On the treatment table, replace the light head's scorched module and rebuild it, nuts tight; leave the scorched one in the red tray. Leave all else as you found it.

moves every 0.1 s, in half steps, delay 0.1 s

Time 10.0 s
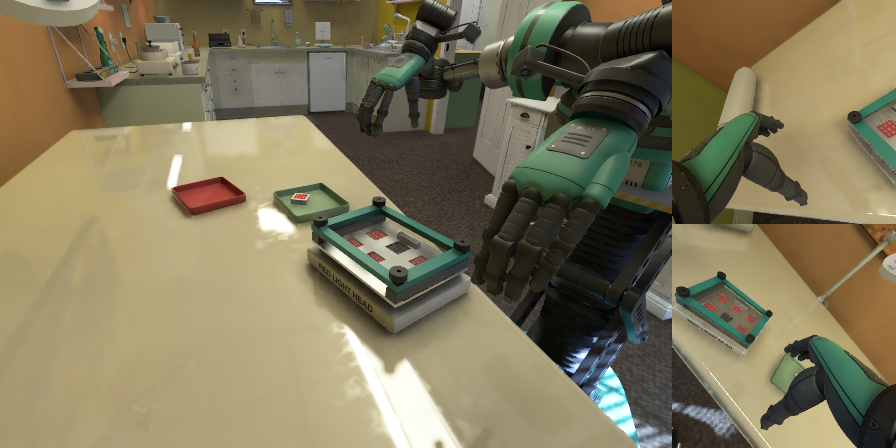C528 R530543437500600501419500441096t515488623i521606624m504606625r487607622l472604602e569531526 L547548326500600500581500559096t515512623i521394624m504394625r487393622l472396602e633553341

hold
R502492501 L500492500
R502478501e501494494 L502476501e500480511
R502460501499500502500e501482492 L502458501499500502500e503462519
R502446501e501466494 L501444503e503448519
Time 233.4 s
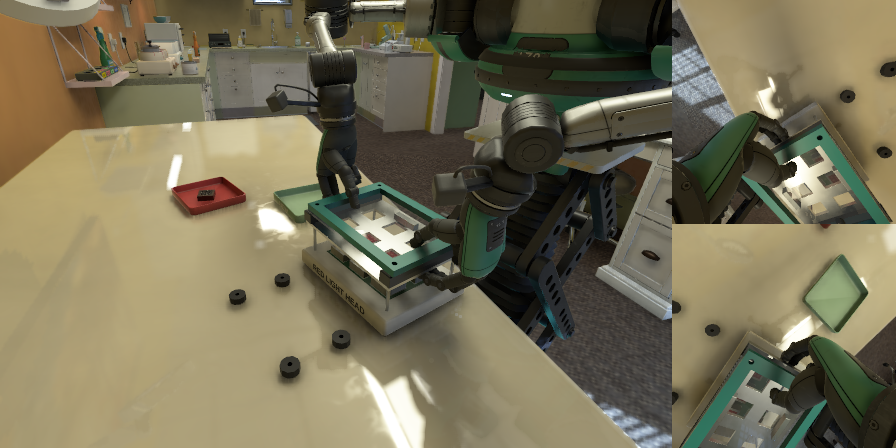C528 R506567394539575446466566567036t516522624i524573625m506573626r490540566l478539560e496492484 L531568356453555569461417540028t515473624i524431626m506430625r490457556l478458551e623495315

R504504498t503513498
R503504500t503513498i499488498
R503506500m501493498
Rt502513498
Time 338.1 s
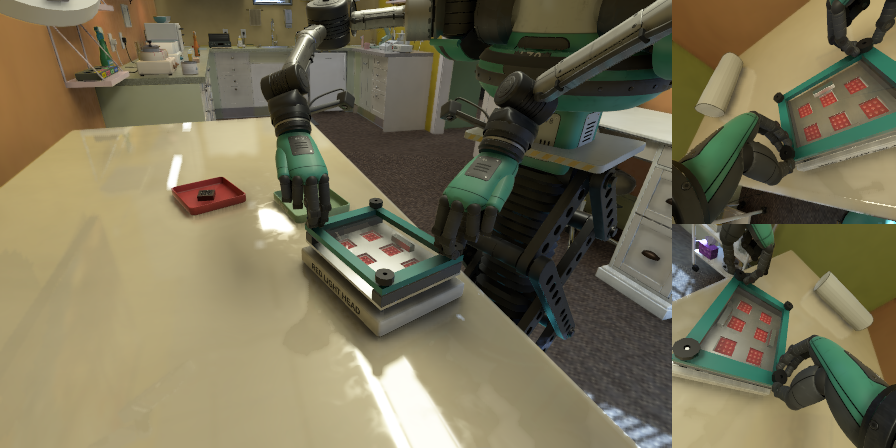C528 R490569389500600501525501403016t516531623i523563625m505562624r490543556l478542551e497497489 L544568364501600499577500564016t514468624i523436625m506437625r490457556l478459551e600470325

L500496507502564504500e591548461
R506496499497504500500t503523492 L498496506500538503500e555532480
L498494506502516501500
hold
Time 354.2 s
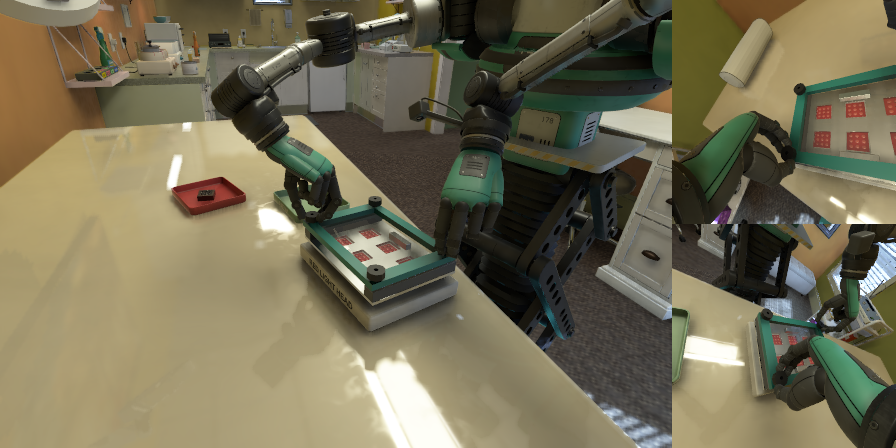C528 R490569392499600500599501485017t512530624i523561624m507563624r490540558l479540552e498505465 L542568365501600500540500591016t515469624i523437624m506439623r490458556l478459551e591473330

R504498498500552500500t508524491i499492498r500502499l500501499
R502498497500548500500
R501498496498536499500
R501498496498520499500
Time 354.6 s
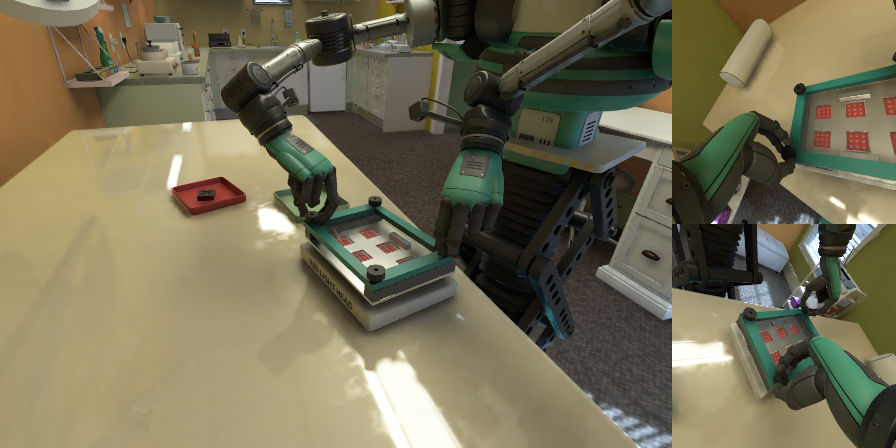C528 R491569393499600501589501455016t514531624i523559624m507563625r490542556l478541551e497505475 L542568365501600500540500591016t515469624i523437624m506439623r490457556l478458551e591473330

hold
Ri499495498m498487494r500501500
hold
hold
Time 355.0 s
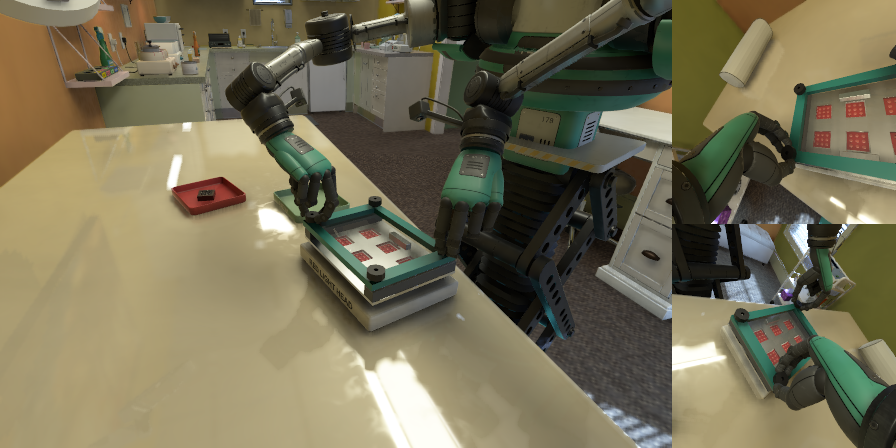C528 R491569393500600500585500447016t514531624i523559624m507563625r490543556l478542551e497505477 L542568365501600500540500591016t515469624i523437624m506439623r490457556l478458551e591473330

Rt504513496i499497499m500493497 Lt502487496i499505498m500504498
Rt500501500i500499500m501500500 Lt500499500i500501500m500501500
Rt500499500i500501500m501501500r500499500 Lt500501500i500499500m500499500
Rt500499500i500501500m501502500 Lt500501500i500498500m500498500
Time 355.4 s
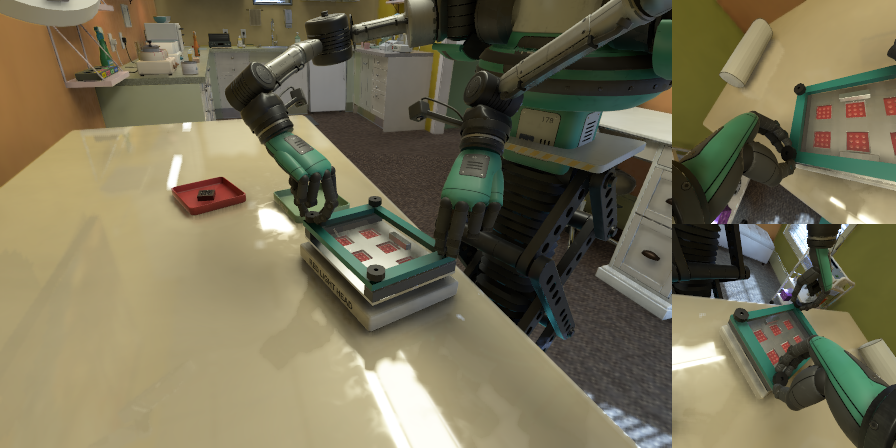C528 R490569392500600500585500447018t514529624i524560624m506564625r490543556l478542551e497505477 L542568365500600500540500592018t515471624i523436625m506438624r490457556l478458551e591473330

Rt500499500i500502500m501503500 Lt500501499i500497500m500497500
Rt500499499i500502500m500503500 Lt500501499i500497500m500497500
Rt500493499i500510500m500508500r500499502l500499502 Lt501508500i500492501m500491501r500501502l500501501
Rt501486500i500515501m500513501r500499506l501498505 Lt501515500i500486501m500486501r500502506l501502505
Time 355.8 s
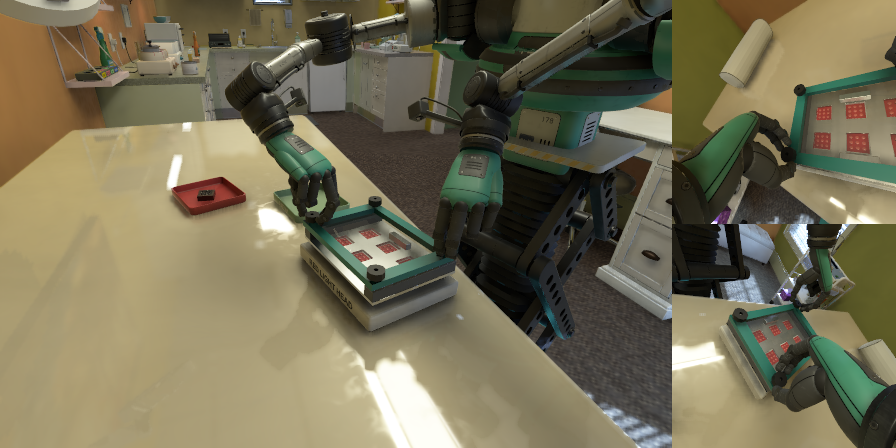C528 R491569392500600500585500447023t514527624i524563624m506567625r490542556l478541551e497505477 L542568365500600500540500592024t514474624i523433625m506435624r490457556l478458551e591473330

Rt501484501i500517501m500514501r500499506l500499504 Lt501516500i500486500m500485501r500502504l500502504
Rt501490501r500499503 Lt500509500i500491500r500503504l501502504
Rr500500502l500500502 Lr500502504l500501504
Rr500500502
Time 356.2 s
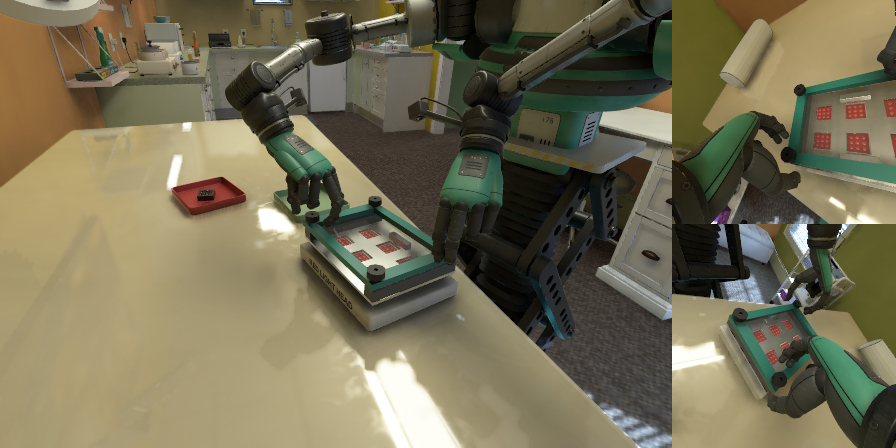C528 R491569392500600500585500447055t515511625i524580625m506581626r490541562l478540555e497505477 L542568365500600500540500592054t515489624i523419625m506419625r490460561l478461555e591473330

Ll500499503
Rt500501500r500500502l500500502 Lr500500502l501500502
R500498500r500500502 L500496500
R500492500 L500492500r500499501
R500482503l501500501 L501484498r500499501
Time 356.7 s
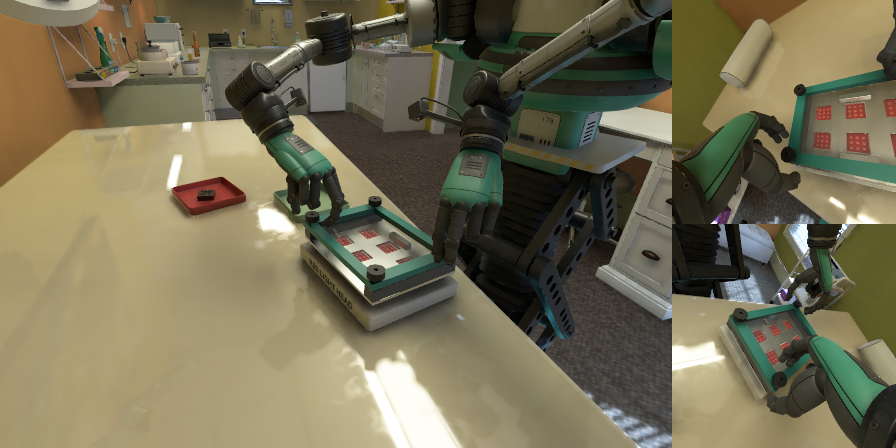C528 R491569392500600500585500447055t515512625i524581625m506582626r490541565l478540558e497505477 L542567365500600500540500592055t515489624i523418625m506419625r490461565l479461559e591473330

R502470511500498500500 L502474497
R503462524500492500500 L506466487
R502458543500486500500l500499501 L513460475
R505458559500478500500 L518456461
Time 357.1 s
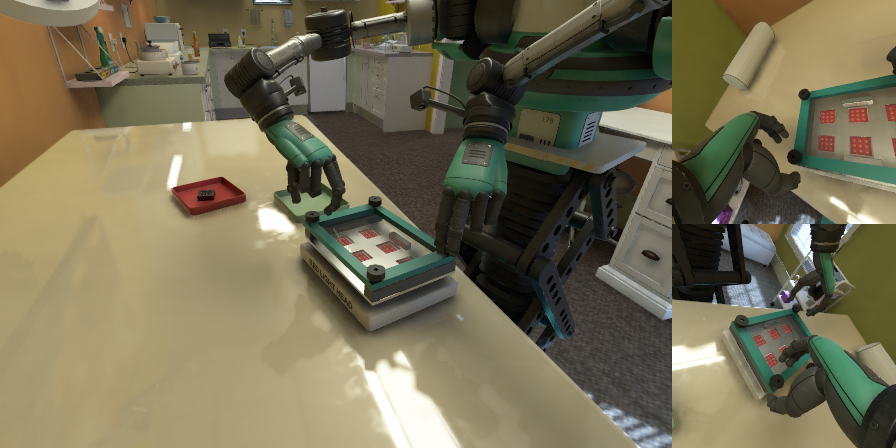C528 R491563394500600500586500449055t515512625i524581625m506582626r490541566l479540559e497503480 L543562363500600500540500592055t515489624i523418625m506419625r490460566l479461560e594470329

R505458577500474500500 L525458447
R508462586503470500500 L529460437e589492467
R507462591503470500500 L530460436e604514460
R506464585501470498500e511478554 L529460437e603534465
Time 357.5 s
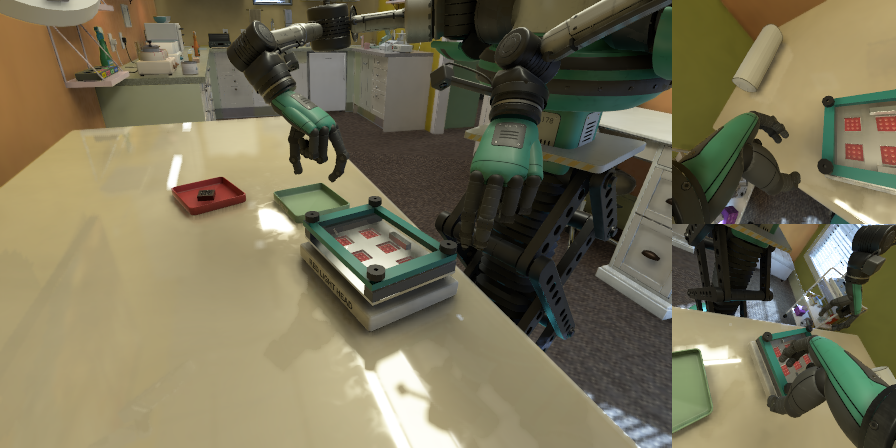C528 R492555410499600500594500466055t515512625i524581625m506582626r490541566l479539560e497499491 L548553353500600500540500592055t515489624i523418625m506419625r490460566l479461560e610465322

R505468577501474498500 L526464442497500500500e590530475
R504474561501478498500 L520472453e570516488
R502484543503486500500 L512482469e543514494
R500490524503492500500 L507490483e524510497
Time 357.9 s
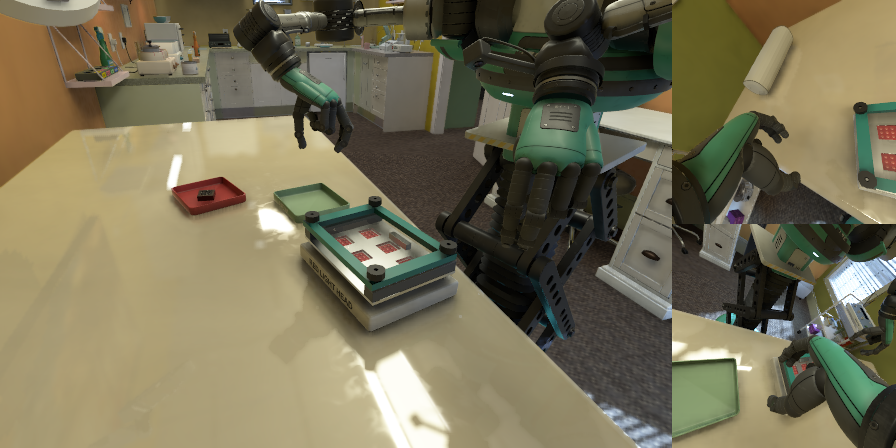C528 R493548426500600499599500484055t515512625i524581625m506582626r490541566l479539560e500495502 L554546341500600500541500591055t515489624i523418625m506419625r490460566l479461560e630471317

Le508508499
hold
R500500500500500500500
hold
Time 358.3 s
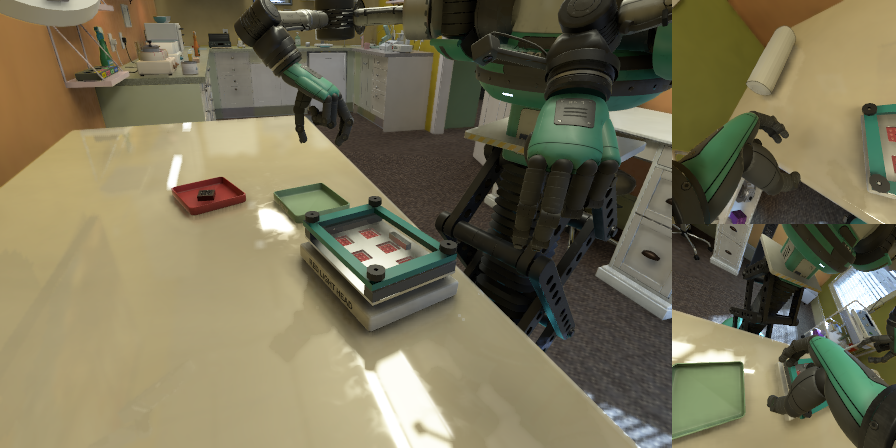C528 R493546429500600500599500488055t515512625i524581625m506582626r490541566l479539560e500495503 L555545338500600500540500591055t515489624i523418625m506419625r490460566l479461560e633473316

hold
hold
hold
hold
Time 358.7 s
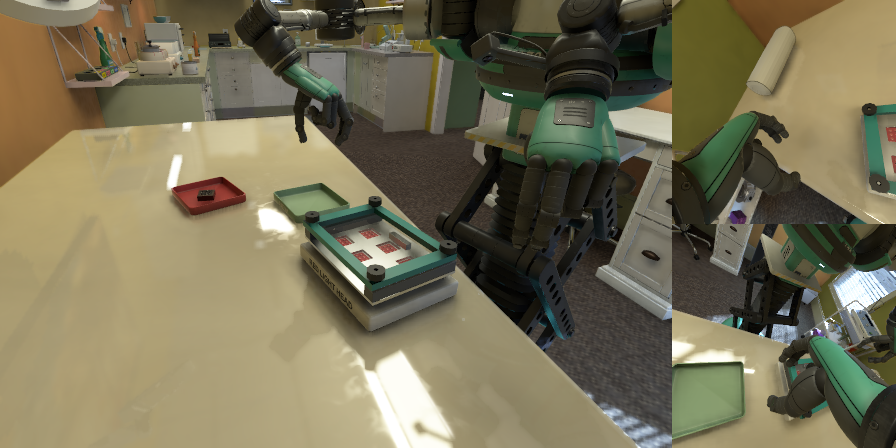C528 R493546429500600500599500488055t515512625i524581625m506582626r490541566l479539560e500495503 L555545338500600500540500591055t515489624i523418625m506419625r490460566l479461560e633473316

hold
hold
L500498500
hold
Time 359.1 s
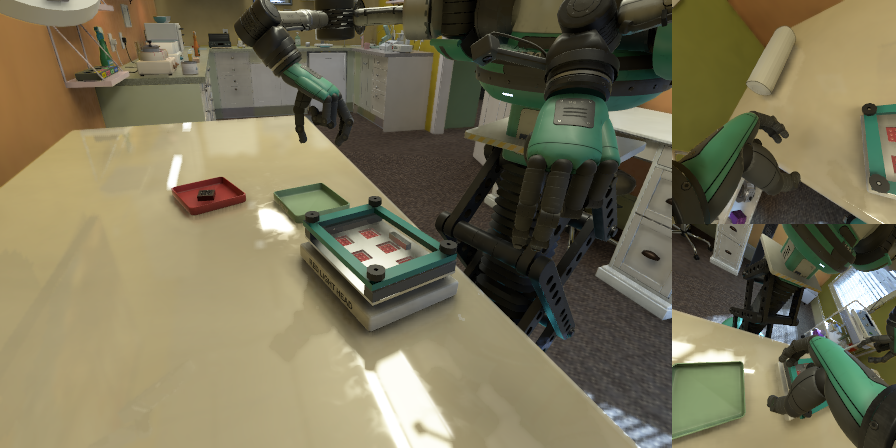C528 R493546429500600500599500488055t515512625i524581625m506582626r490541566l479539560e500495503 L555545338500600500540500591055t515489624i523418625m506419625r490460566l479461560e633473316

hold
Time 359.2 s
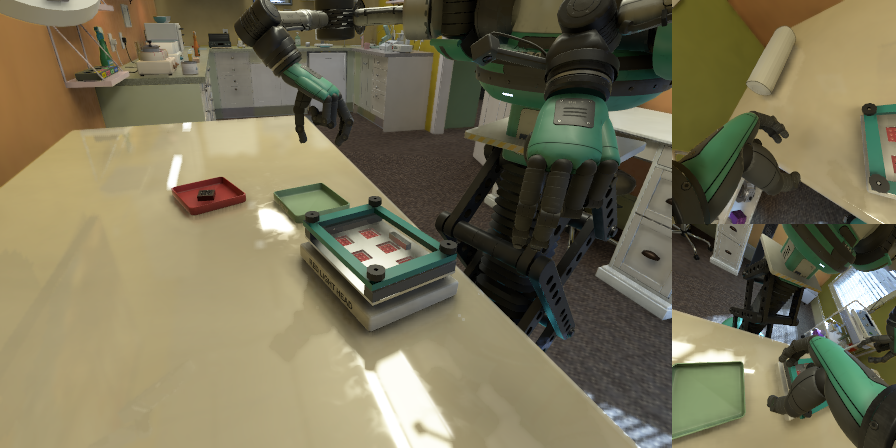C528 R493546429500600500599500488055t515512625i524581625m506582626r490541566l479539560e500495503 L555545338500600500540500591055t515489624i523418625m506419625r490460566l479461560e633473316

L500500500
done
